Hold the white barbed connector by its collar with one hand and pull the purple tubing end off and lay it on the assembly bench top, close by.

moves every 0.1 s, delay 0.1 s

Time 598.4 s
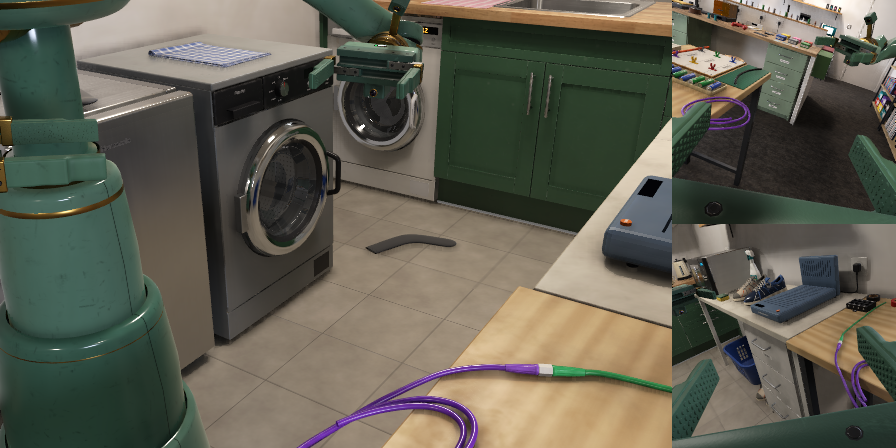C525 R450549397594506534534497406110e350506416 L507555477467506406406496533110e471504533

hold
B501502497
B504508490
B508516480
B512524469
B517532459
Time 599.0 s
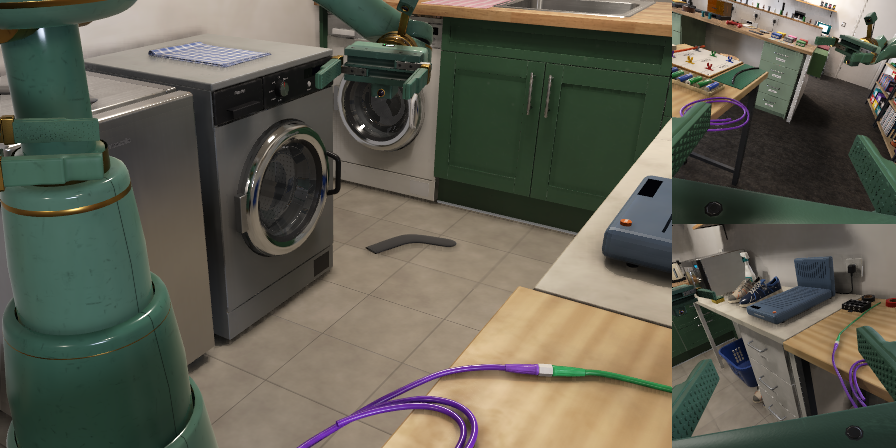C525 R450549398595506530530497405110e351506420 L510555475463507407407496537110e475504534

B521540450
B524546443
B528550435
B531555429
B533559424
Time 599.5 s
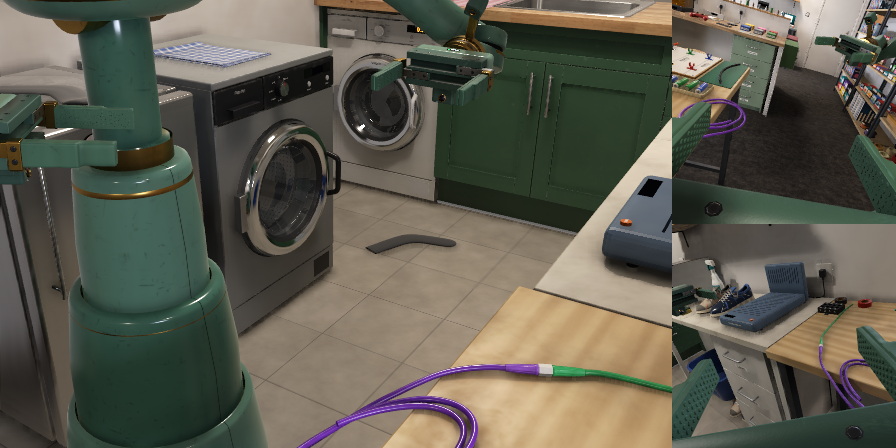C525 R453548406599506510511496401110e359506445 L528555469445507417417496555110e503504533

B534561421
B536563418
B536564418
B536563419
B535561421
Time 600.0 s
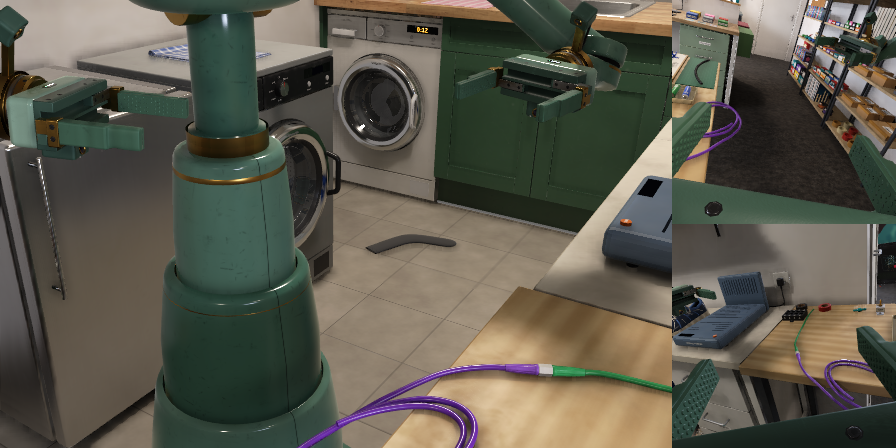C525 R461548415598506481482496402110e381506479 L550555455423506436436496577110e544504523

B532557426
B530554431
B527550437
B523543445
B520537453
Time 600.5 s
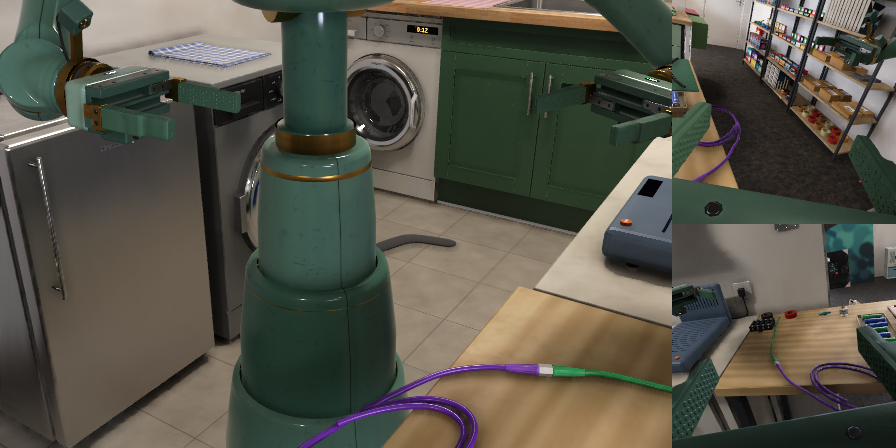C525 R470548421590506457457496410110e410506504 L566555437410506458457496590110e579504504

R498500500 B516530463
B511522472
B506513483
B503506493
hold
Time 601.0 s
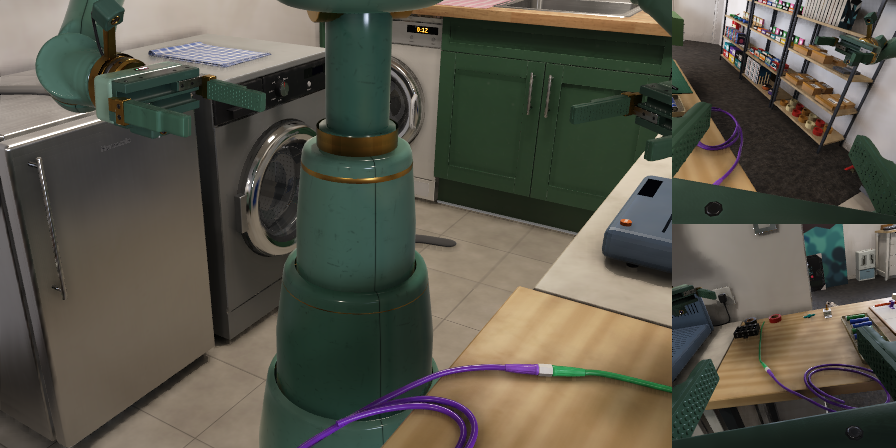C525 R474549422585506448448496415110e425506512 L571555428406506467467496594110e593503491

hold
hold
hold
hold
hold
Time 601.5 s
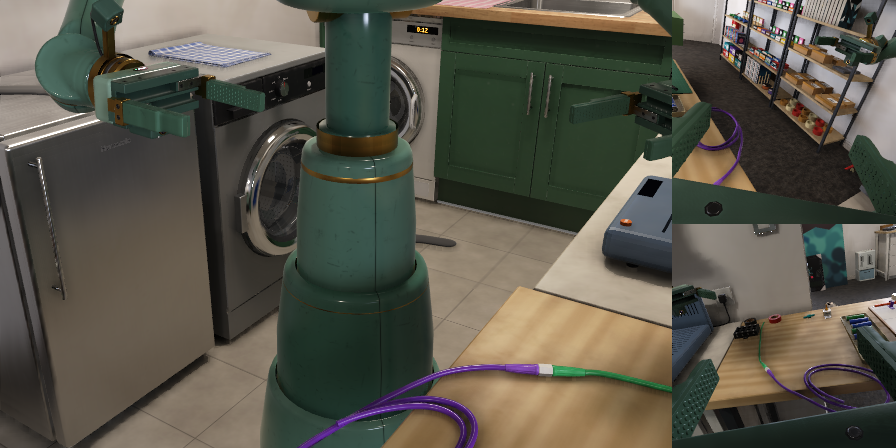C525 R474549422585506448448497415110e425506512 L571555428406506467467496594110e593503491

hold
R499496489500499501500 L499499497500501499500
R499492476501498502500 L498497494500501498500
R502487462501498503500 L497495490500502497500
R506484455502497504500 L496494488500503496500
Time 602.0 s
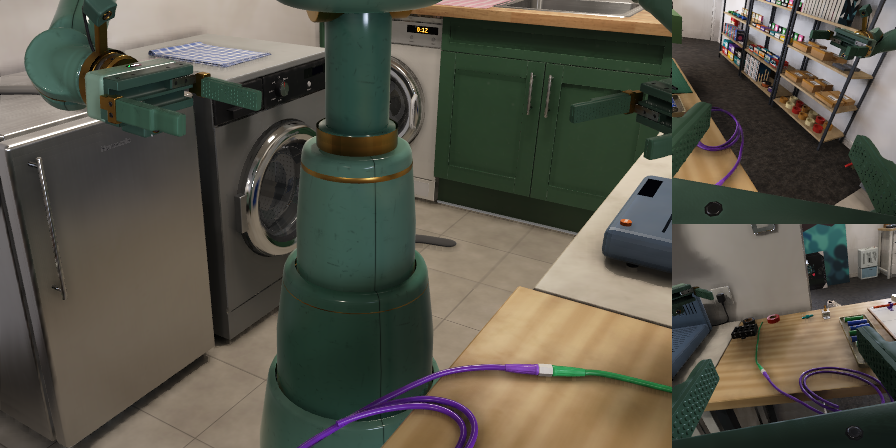C525 R473546416586508450450496414110e424507509 L571555427406508468468497595110e593503490

R513480452502497505500 L496492485501504495500
R518479454502497505500 L496491485501504495500
R525479459502497505500 L496490485500504495500
R531479463502496505500e505501461 L496489484500503495500
R537480468502496505500 L495489484500504494500
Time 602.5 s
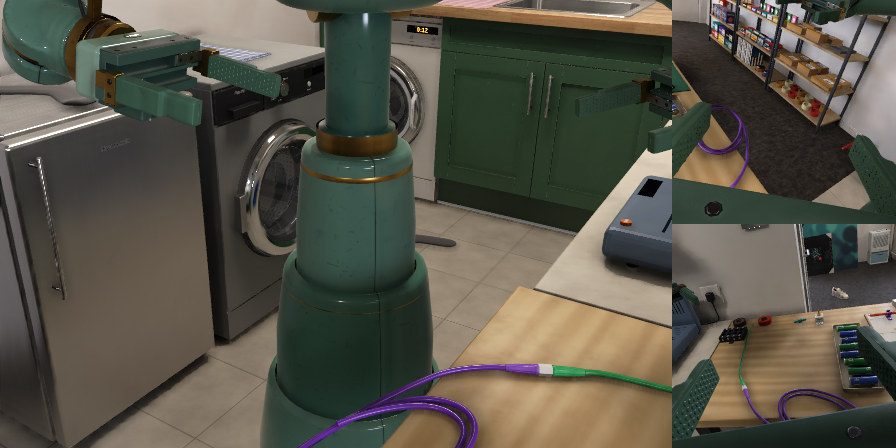C525 R483536392588517456456495410110e421508488 L568550419405517475475499597110e592501486

R542482473502496506490 L495488485500504494490
R546485481502496506500 L494488485500504493500
R549486488503495507483 L492488486501505493487
R552489496503494507500e518499472 L490488487501506493500
R554492502503494508484e522499475 L489489487500506492485
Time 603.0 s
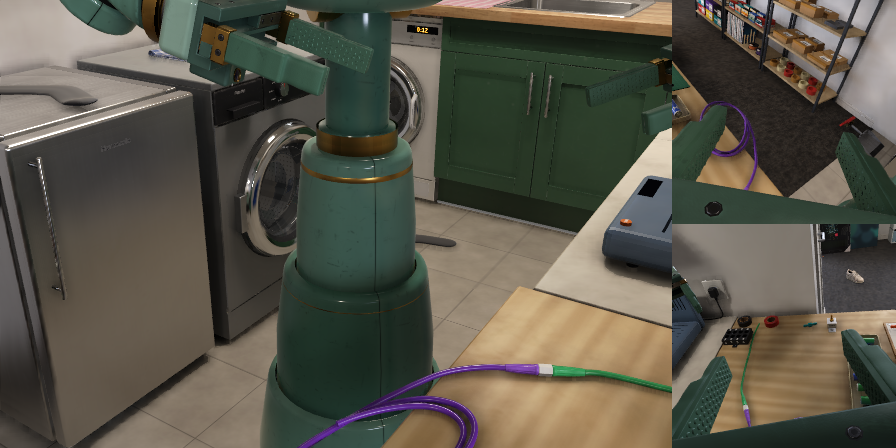C525 R504528382589527463463495407088e427507469 L565545411405527482481500598088e591499481

R554495509503494509500e523499478 L489490488500506491500
R552495515504493510481e522497479 L488488489501507490480
R551496522505491510500 L488481488501508489500
R547497525505491511497 L489475485500509487500
R539498527504491512500 L491472486500509487500
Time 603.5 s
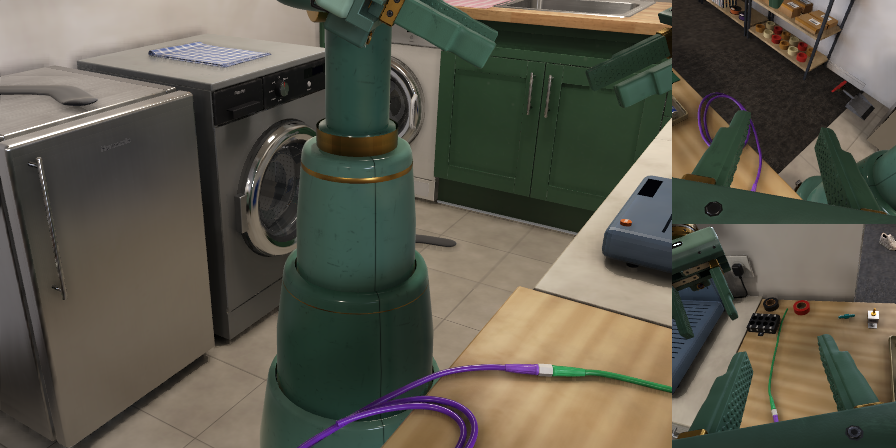C525 R534525388587545479478497402050e438506457 L559537404411545495496501600053e589495475

R530499527504491511500 L492472488501509489500
R520499523504492509500 L494476492501507491500
R513499517503494506500 L495481495500505493497
R506498509501497503500 L497489498500503496500
hold
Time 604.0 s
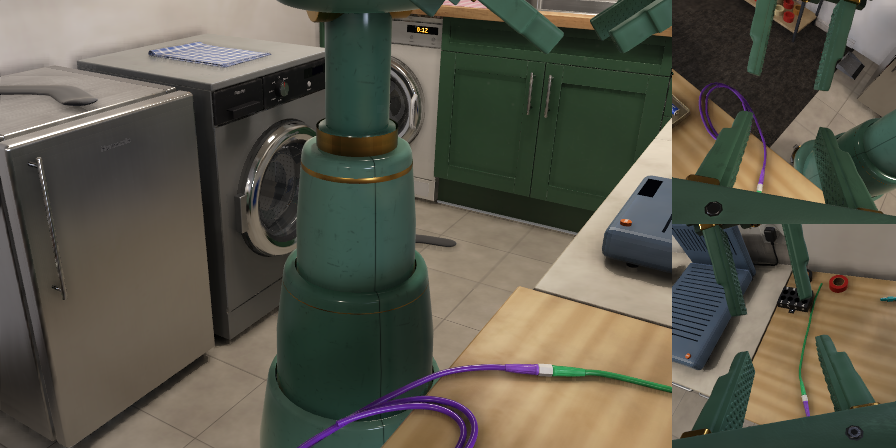C525 R547525400580559493491500400050e445503449 L556525399420560506508500600050e588488467

hold
hold
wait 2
R500501501 L500501500
R500504501e499502498 L500504500e501504500
R500508501e496505494 L500507500e504508501
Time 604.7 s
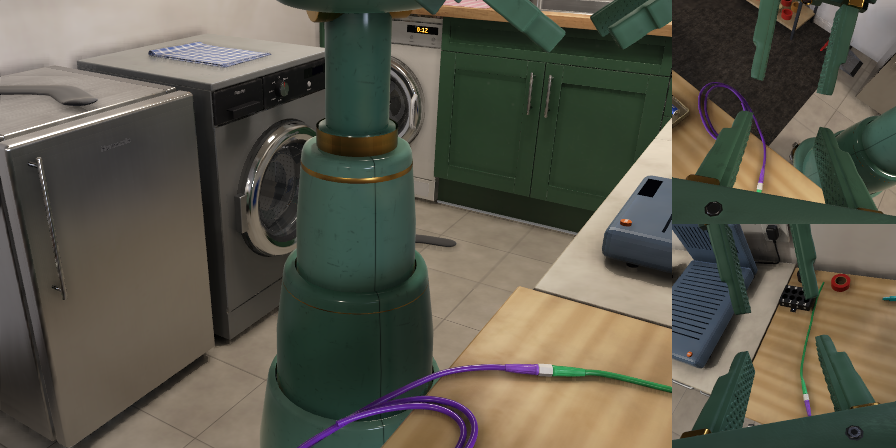C525 R546525400580559493491500400050e446503449 L556525399421560507509500600050e588487467

R500512500e495508493 L500512501e506513502
R500515500e495512493 L500515500e506516501
R500519500e496516493 L500520500e505520501
R500523500e496518494 L500523500e505522500
R500527501501500500500e496519495 L500526501e504522500
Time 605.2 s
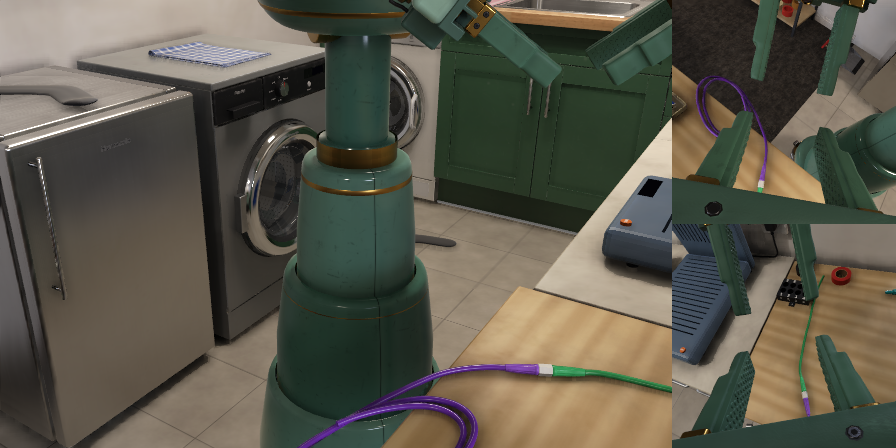C525 R547533400580559493491500400050e443508446 L556533399421560507509500600050e590494467

R499527500e497519496 L500527501e503521500
R500524501e497519497 L500524501e503521500
R500521500e498519497 L500521500e503521500
R500520501e498519497 L500520500e503521500
R499520501e497519497 L500520500e503522500
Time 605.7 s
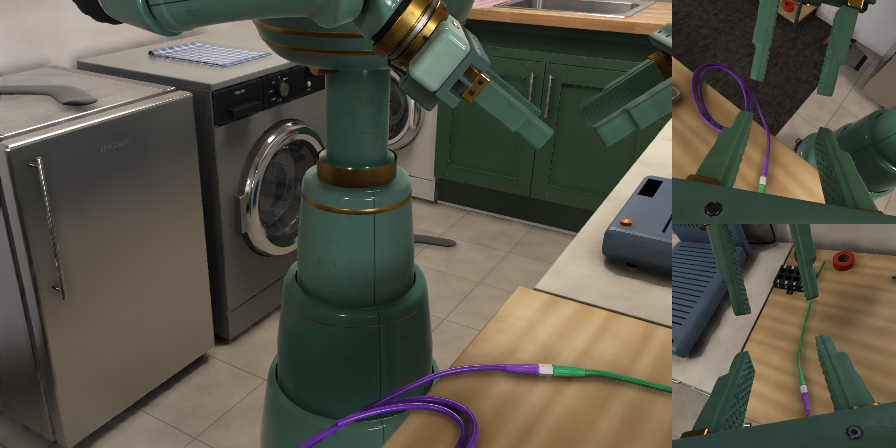C525 R547545400580559493491500400050e442518444 L556545399421560507509500600050e592505467

R500521500e498520497 L500521500e504522501
R500522500e498520497 L500522501e504522501
R500521501e498520497 L500521501e503522501
R500520501e498520497 L500520501e503522500
R500519500e498520497 L500520501e503522500
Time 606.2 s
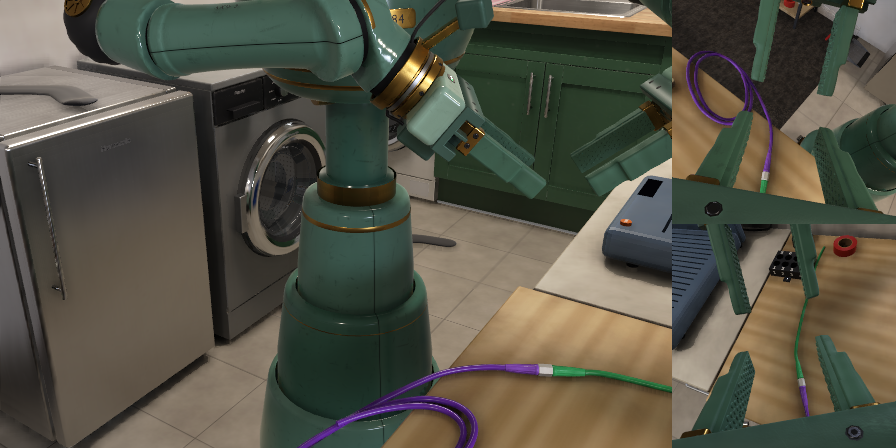C525 R547558400580559493491501400050e441528442 L556557399421560507509500600050e594517467

R500521500e498520497 L500522500e503522500
R500521500e498520497 L499521500e504522500
R499521500e498520497 L500520500e504522500
R499521501e498520497 L500521501e504522500
R500520501e498520497 L500521501e504522500
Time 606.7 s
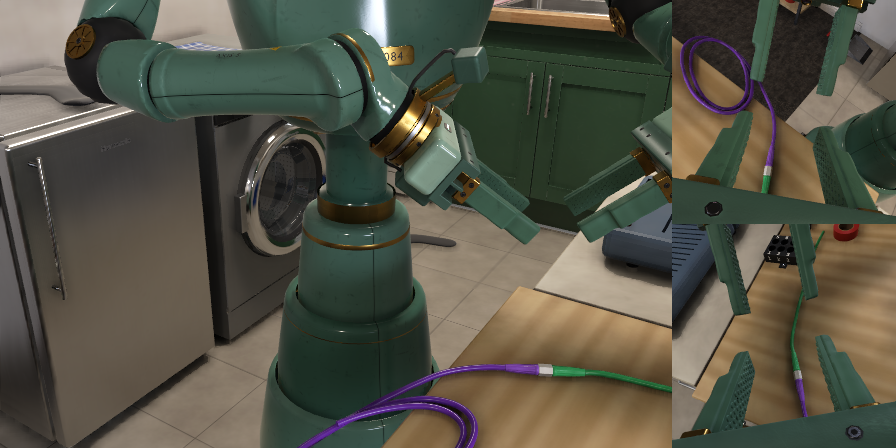C525 R547569400580559493491500400050e440539441 L556569399421560507509500600050e595528467

R501519501e499520496 L500519500e504522500
R500520500e499521496 L500520500e505522500
R500521500e498521497 L500521500e505522500
R500522500e498521497 L500521501e505522500
R500521500e498520496 L500520501e505522500
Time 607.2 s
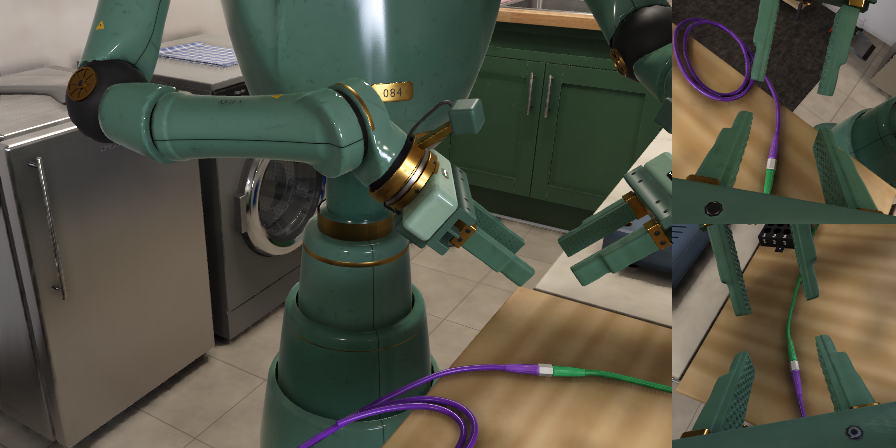C525 R547580400580559493491500400050e439550439 L556580399421560507509500600050e598540468

R499521501e498520496 L500521501e505522500
R499519501e498520496 L499519500e505521499
R500520500e498520496 L500520500e506521499
R500520500e499520496 L500520500e507521499
R500520501e498520496 L500520501e507521500
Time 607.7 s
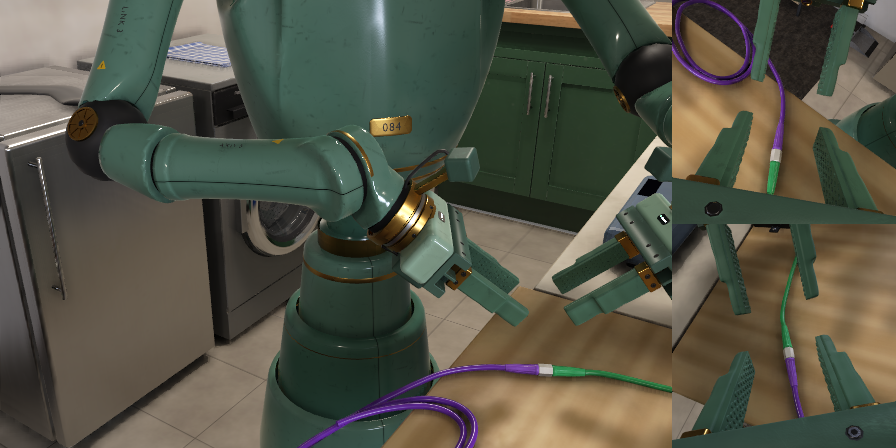C525 R547591400580559493491500400050e438560437 L556591399421561507509500600050e601551468

R500518501e498519495 L500518501e508520500
R500516500e498519494 L500516501e509519500
R500512500e498518494 L500512500e510518499
R500508501e498512495 L500508500e509511499
Re498504496 Le506503499
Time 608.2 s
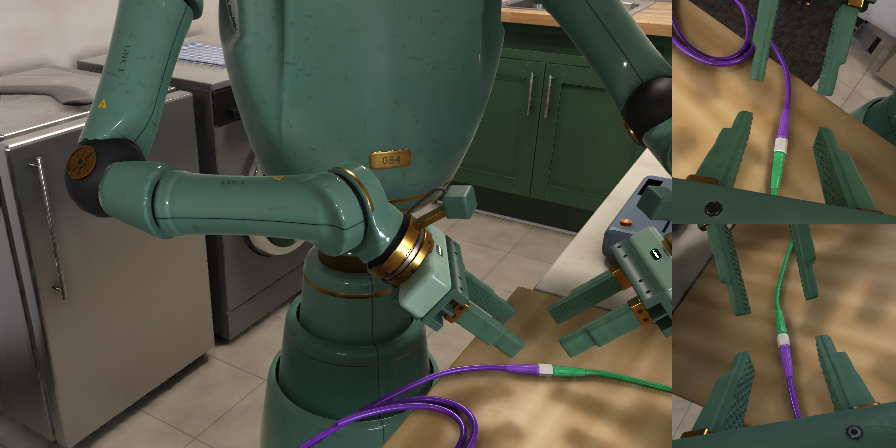C525 R547599400580559493491500400050e437570435 L556599399421561507509500600050e605562468

L500500501
hold
hold
R500501500
R500501500500500500474 L499501500500500500476
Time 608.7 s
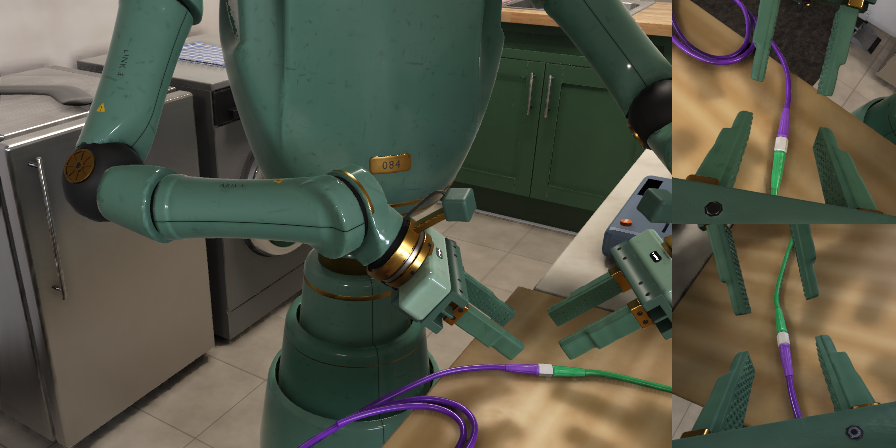C525 R547599400580559493491500400050e436571434 L556599399421560507509500600050e607563468

R503503501 L497504502
R506508502 L495509503
R508512502 L494514504
R508515502 L495517504
R505515501499500500500 L496517503
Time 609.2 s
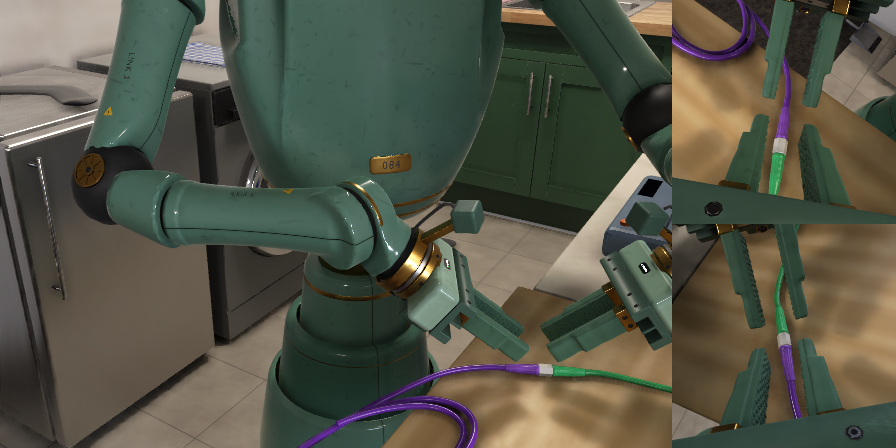C525 R549603400580559493492500400024e438572434 L554604400421560507509500600026e605564468

R503514501 L497515502500499500500
R501511500 L498512501
R500508501 L499510501
R500505501 L500506500
hold
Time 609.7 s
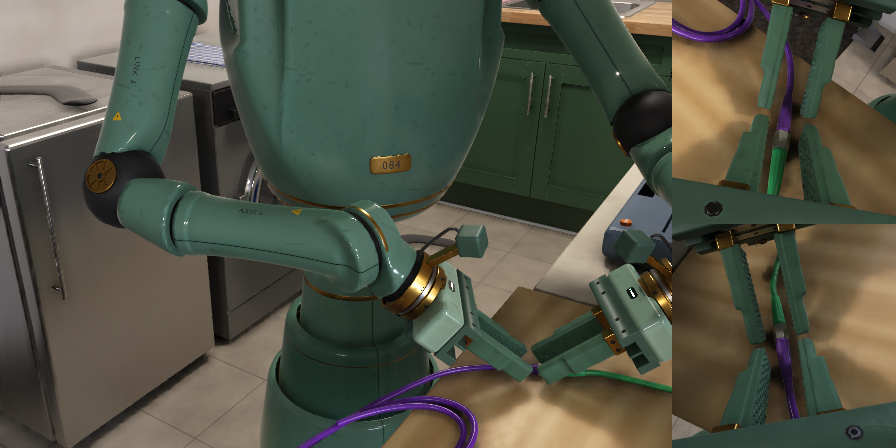C525 R550609400580559493491500400024e441574436 L553611401420560506508500600026e603566469

hold
R500500500500500500476 L500499501500500500474
hold
hold
hold
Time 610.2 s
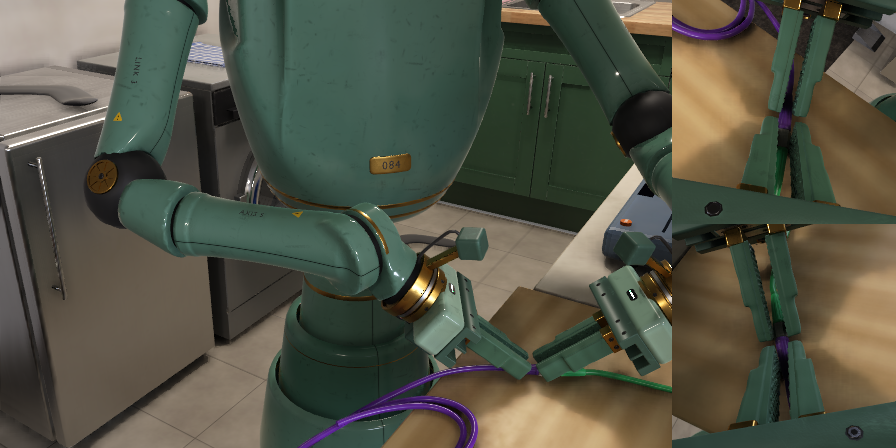C525 R551610400580559493492500400009e441574436 L553611401420560506508500600012e603566469

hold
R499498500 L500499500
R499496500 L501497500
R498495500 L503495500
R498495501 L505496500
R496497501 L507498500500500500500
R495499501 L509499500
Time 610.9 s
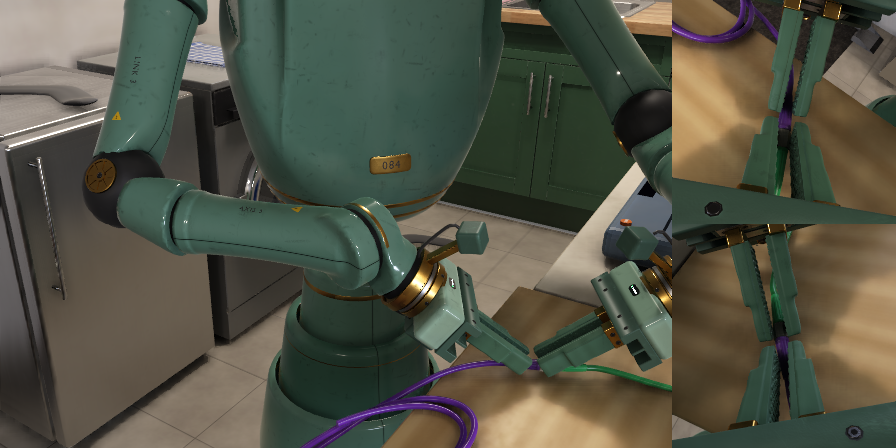C525 R551608400580559493491499400009e440574436 L553609401420559507508500600012e603566469

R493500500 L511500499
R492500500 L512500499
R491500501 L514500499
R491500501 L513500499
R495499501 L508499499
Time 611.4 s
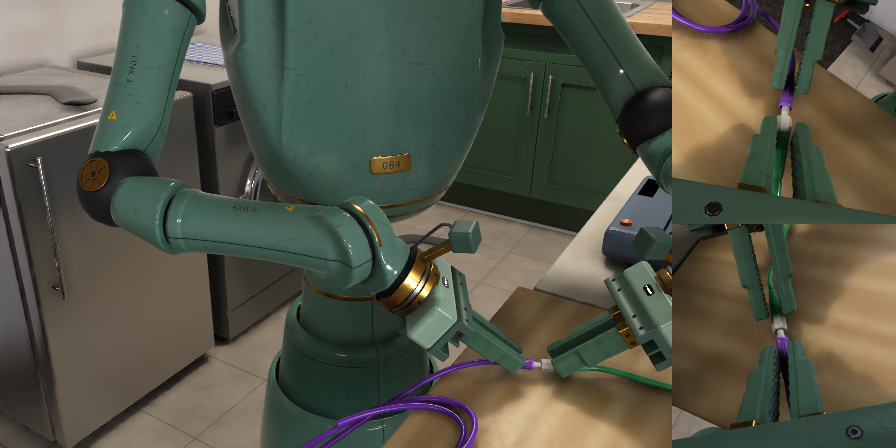C525 R549608400580559493491499400008e439574436 L556609400420560506508500600013e604565469

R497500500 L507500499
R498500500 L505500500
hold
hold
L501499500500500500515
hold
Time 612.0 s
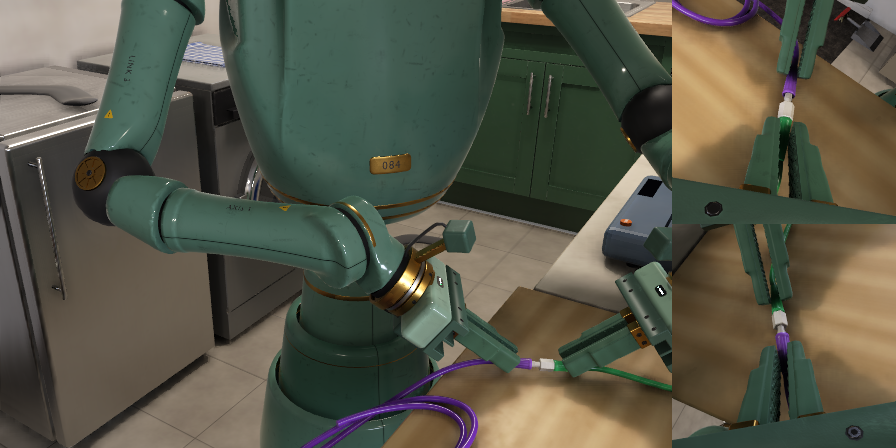C525 R548608401580559493492500400008e438573437 L559609400420560506508500600009e605564468

hold
hold
hold
L495501501
L490502502
L486502502
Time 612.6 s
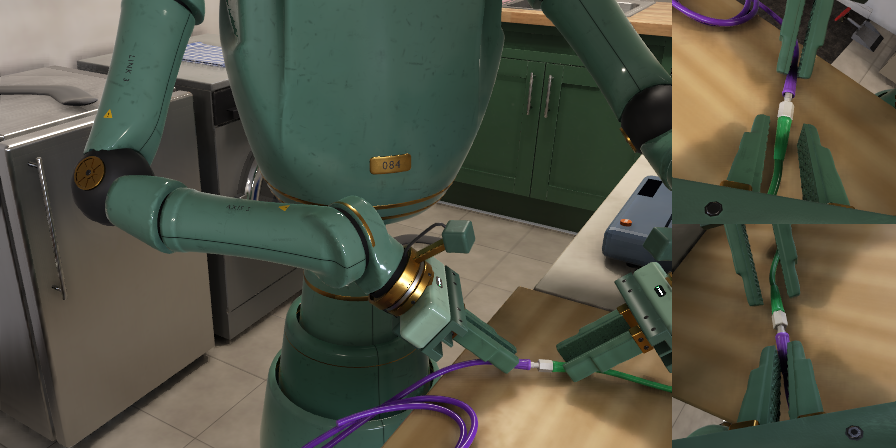C525 R547608401580559493491500400008e437573436 L558609400420560506508500600024e605564468

L485502502
L487502501
L490501501
L494500501
hold
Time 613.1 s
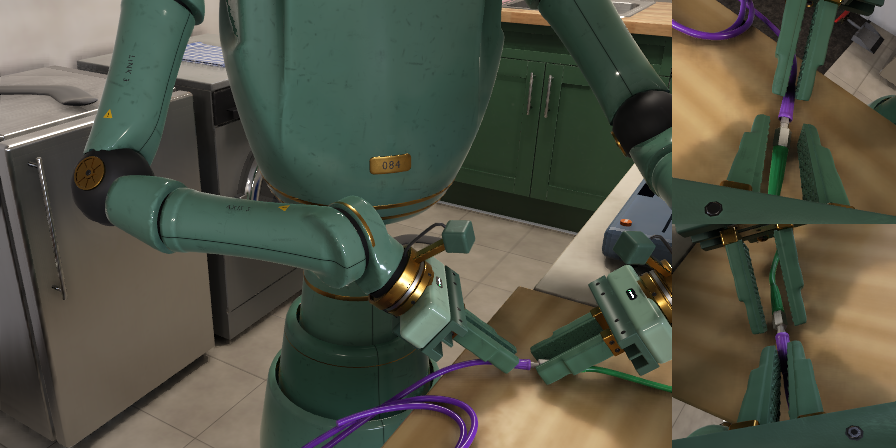C525 R547608401580559493491500400008e437573436 L552610401420560506508500600024e603566469

hold
hold
L500500500500500500476
hold
hold
hold
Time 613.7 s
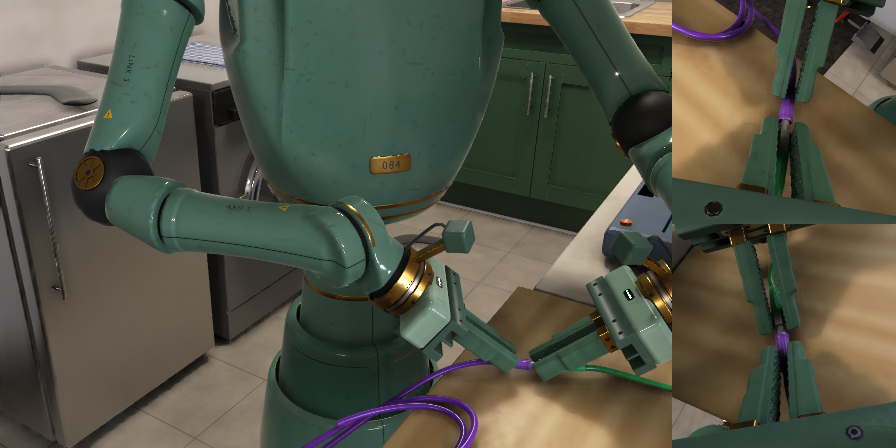C525 R547608401580559493491500400008e437573436 L552611401420560506508500600012e602566469

hold
L501499501
R499499501 L502499501
R498500501 L504500500
R497500500 L506500500
R496500500 L507500499
L508499499
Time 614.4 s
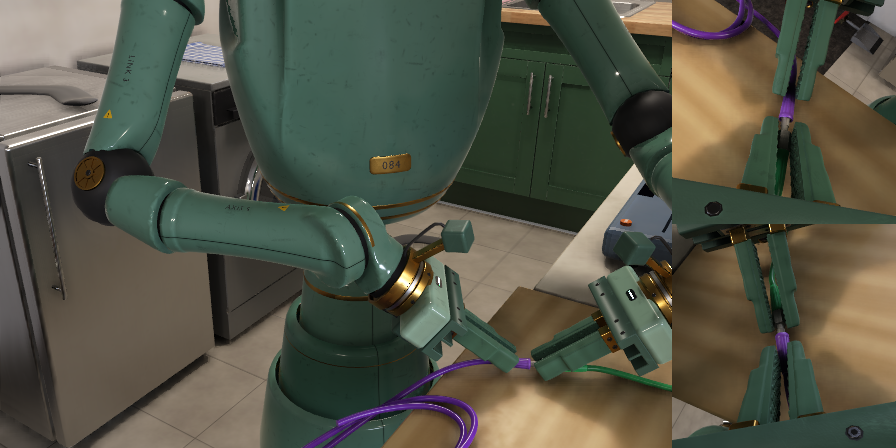C525 R547608401580559493492500400008e437573437 L553610401420559507508500600012e603566469

R498499501 L507499500
R498499501 L507499500
hold
hold
hold
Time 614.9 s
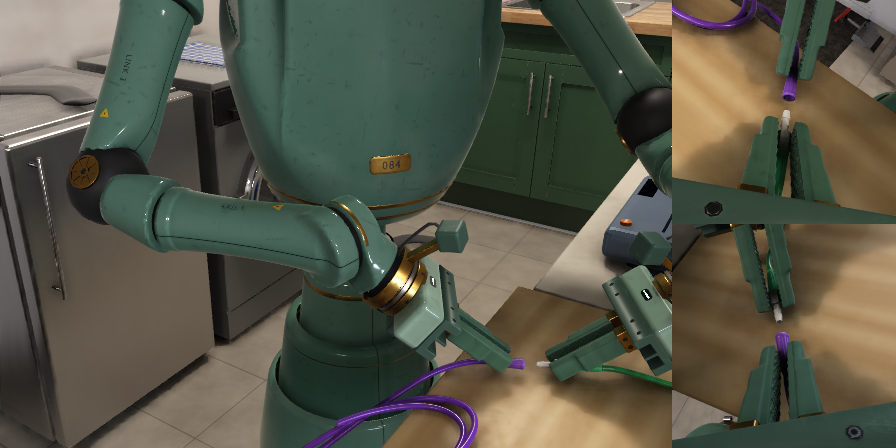C525 R546608401580559493491500400008e436573437 L556610400420560506508500600012e604565469

R501498494500501500500
R503496487500503500500 L500500500
R506495480500505500500
R509496477500507500500
R512496477500508501500 L500500501
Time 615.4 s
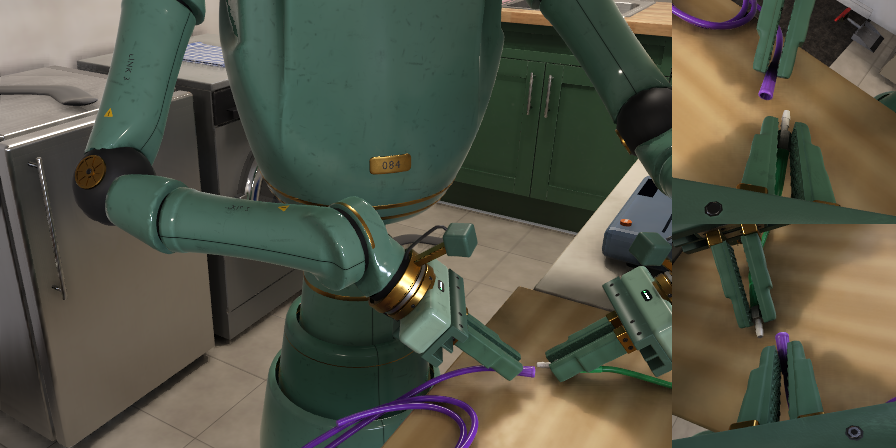C525 R548607395580559489487500401008e438573435 L556611400420560506508500600012e604565468

R515497478500508500500
R517498480499508500500
R518499481499508500500 L500500500
R519502483500508500500
R520504485500509500500 L500500500
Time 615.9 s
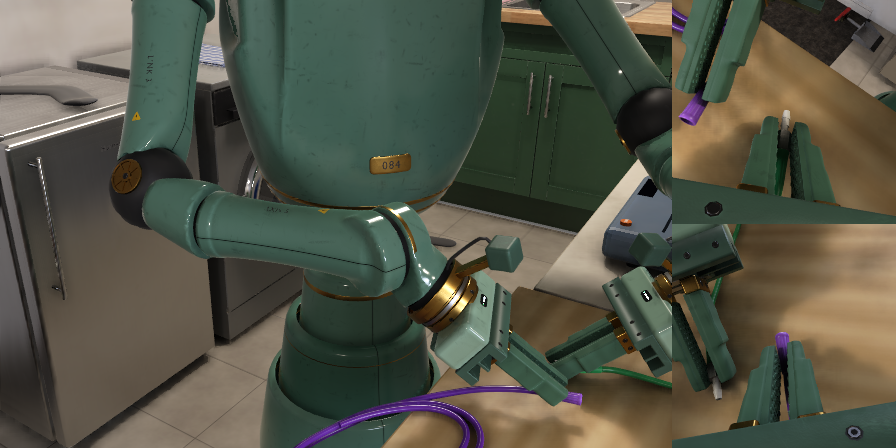C525 R556606384577559478473500404008e449573433 L556611400420560506508500600012e604565468

R518505488499509500500
R515506492499508500500 L500500501
R511507495500507500500
R507506497500506500500
R503504499 L500500500
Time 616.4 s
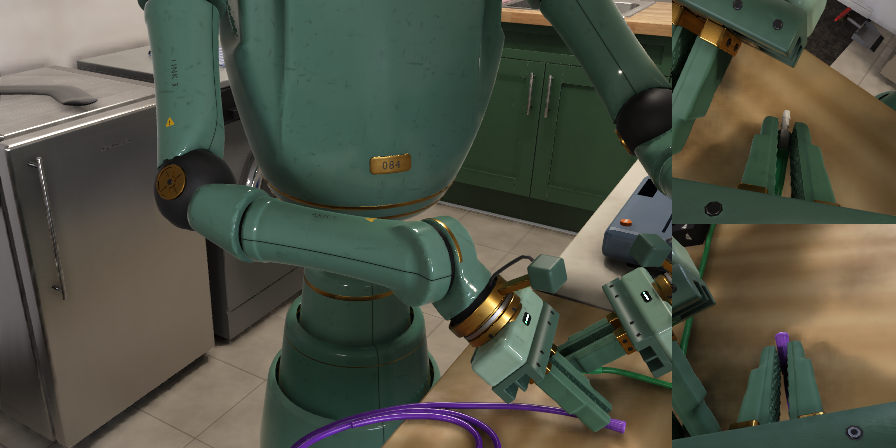C525 R564609379574559469461500408008e461574435 L556611400420560506508500600012e604565468

hold
hold
R500500500500500501514 L499500500500500500510
L499500500500500500509
R500499500500500500500
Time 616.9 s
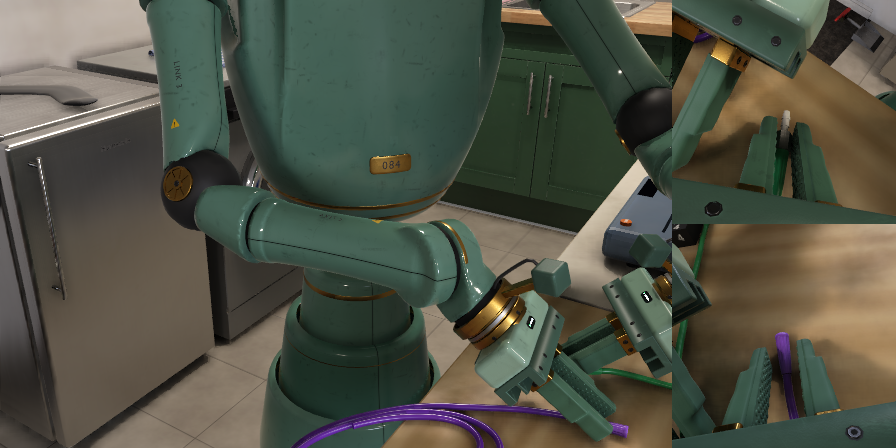C525 R565610378573560466458500409022e463575436 L556611400420560506508500600021e603565468

L500500501
R499495501 L500495501
R498486501 L501487501
R494473504500500500522 L505473503500500500522
R487460509 L510460505
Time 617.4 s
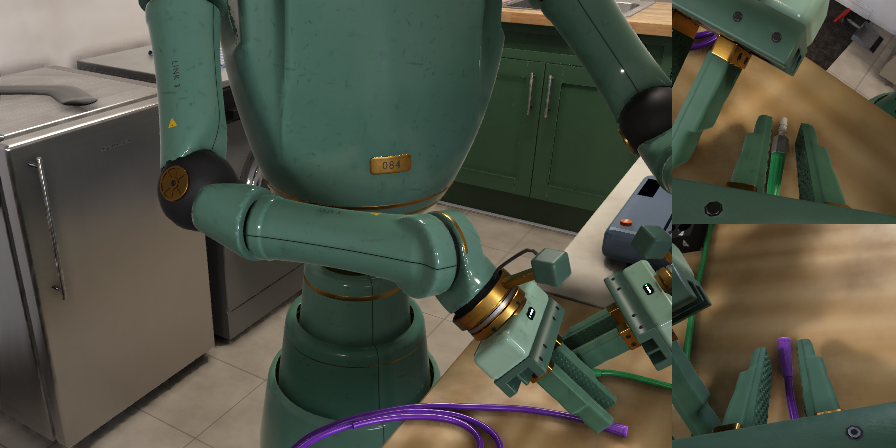C525 R564606379573559466458500409022e462575435 L557608400420560506508500600022e605565469

R480454514500500500540 L516454509500500500539
R473455518500500500531 L520455512
R473465525e466492492 L524462509500499500506
R474473523e467489491 L522469506
R483482512e478490492 L513482507
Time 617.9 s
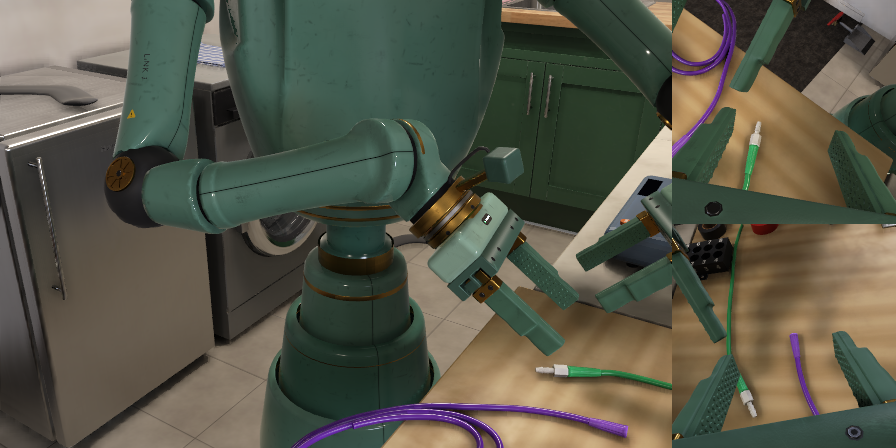C525 R552585386573559465457499410075e448572432 L565587406420560507508500600075e618559474

R493492506 L506492504
R499498502
hold
hold
hold
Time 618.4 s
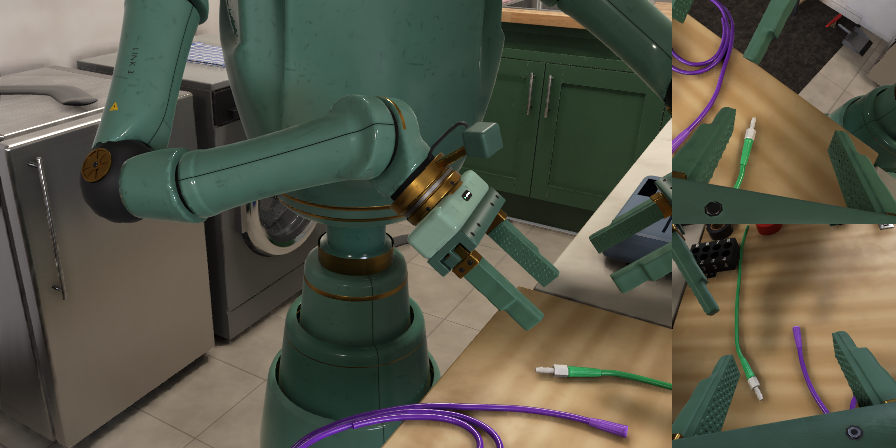C525 R549582388573560466458500409075e443569430 L568584407420560506508500600075e621557475

hold
hold
hold
hold
hold
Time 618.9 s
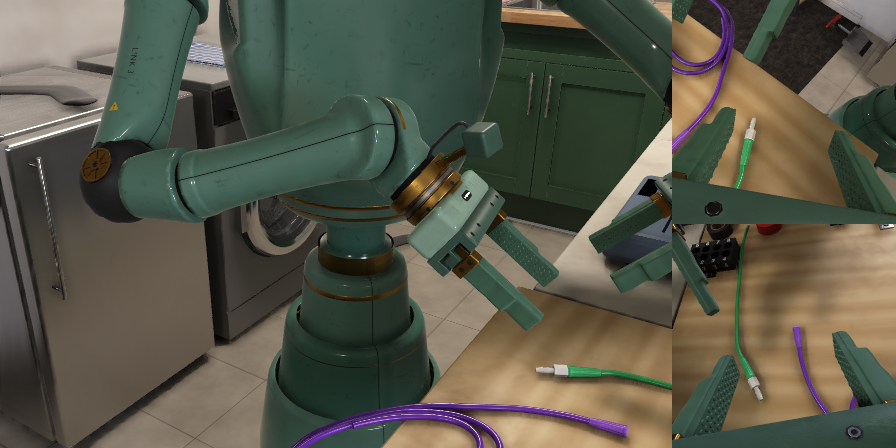C525 R549582388573560466458500409075e443569430 L568584407420560507508500600075e621557475

done
